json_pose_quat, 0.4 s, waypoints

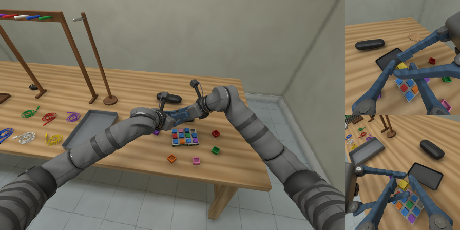R 629 -21 126, 41 59 -69, 77 -63 -8, 37. L 625 -19 114, 67 -48 -57, -62 -78 -7, 40. Camera 102 1 631, 72 1 -69, 1 -100 0
{"right": {"position": [0.629, -0.021, 0.126], "rotation": [0.200, -0.837, -0.382, -0.339], "gripper": 0.037}, "left": {"position": [0.625, -0.019, 0.114], "rotation": [0.122, 0.830, -0.309, 0.448], "gripper": 0.040}}

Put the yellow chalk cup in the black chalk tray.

{"right": {"position": [0.620, -0.035, 0.171], "rotation": [0.200, -0.836, -0.382, -0.340]}, "left": {"position": [0.644, -0.022, 0.107], "rotation": [0.122, 0.831, -0.309, 0.447], "gripper": 0.000}}
